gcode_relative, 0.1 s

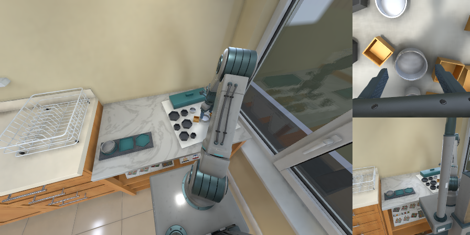R 498 -240 70, 0 -1 -100, 38 -92 1, 84. Base. Head -15 51. Camera -3 130 735, 61 -17 -77, -26 -96 0

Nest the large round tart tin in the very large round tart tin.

G91 G1 X-0.4 Y0.0 Z-6.1 A0.0 B0.0 C0.0 S78.1
